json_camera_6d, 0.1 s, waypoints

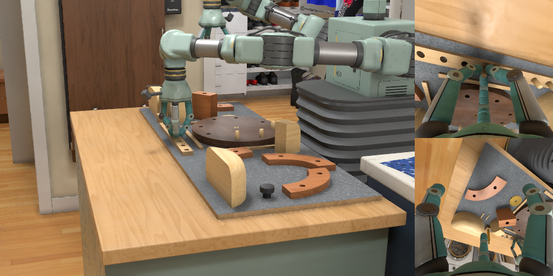R 17 -292 1998, 1 96 28, 27 26 -93, 142, tips 0 -82 147, 71 41 147, -71 41 147. L -87 -18 1635, 1 96 28, -87 -13 47, 8, tips 0 12 147, 10 -6 147, -11 -6 147. Base. Camera 479, 0 -96 -28
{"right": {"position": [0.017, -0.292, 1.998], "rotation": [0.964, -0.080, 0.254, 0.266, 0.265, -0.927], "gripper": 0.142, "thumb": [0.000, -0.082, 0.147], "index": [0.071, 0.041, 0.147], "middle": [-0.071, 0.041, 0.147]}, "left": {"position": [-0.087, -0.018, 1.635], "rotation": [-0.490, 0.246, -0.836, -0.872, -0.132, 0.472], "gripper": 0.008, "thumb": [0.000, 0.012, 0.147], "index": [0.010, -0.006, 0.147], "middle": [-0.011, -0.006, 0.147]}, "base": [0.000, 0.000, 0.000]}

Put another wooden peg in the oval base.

{"right": {"position": [0.017, -0.292, 1.998], "rotation": [0.964, -0.080, 0.254, 0.267, 0.265, -0.927], "gripper": 0.142, "thumb": [0.000, -0.082, 0.147], "index": [0.071, 0.041, 0.147], "middle": [-0.071, 0.041, 0.147]}, "left": {"position": [-0.087, -0.018, 1.635], "rotation": [-0.491, 0.242, -0.837, -0.871, -0.130, 0.474], "gripper": 0.000, "thumb": [0.000, 0.003, 0.143], "index": [-0.002, 0.001, 0.140], "middle": [0.000, 0.000, 0.140]}, "base": [0.000, 0.000, -0.001]}
